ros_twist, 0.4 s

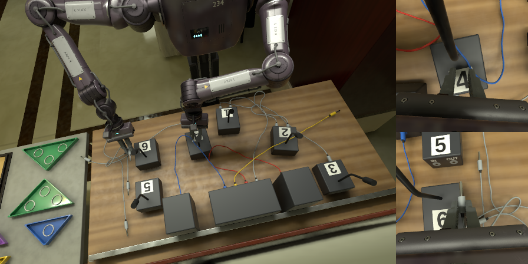R 360 -424 120, 46 7 -88, 1 -100 -7, 13. L 353 -125 96, 26 -6 -96, -25 -97 0, 22. Base. Camera 803 -125 976, -47 1 -88, 19 98 -9

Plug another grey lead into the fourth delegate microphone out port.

right_twist: {linear: {x: -0.148, y: 0.167, z: -0.050}, angular: {x: 0.10, y: 0.01, z: 0.01}}
right_gripper: {position: 0.000}
left_twist: {linear: {x: 0.000, y: 0.000, z: 0.000}, angular: {x: 0.00, y: 0.00, z: 0.00}}
left_gripper: {position: 0.022}
cmd_vel: {linear: {x: 0.000, y: 0.000}, angular: {z: 0.000}}
